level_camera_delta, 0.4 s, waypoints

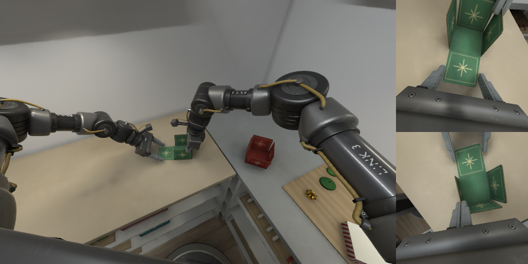R -43 542 405, -25 97 -2, -7 0 100, 0. L -181 606 440, 66 75 5, 7 0 -100, 78. Base. Camera 1422, 0 73 69, 100 0 0

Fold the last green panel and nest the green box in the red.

R500501500500500500499 L511467501500500500488 B500500500
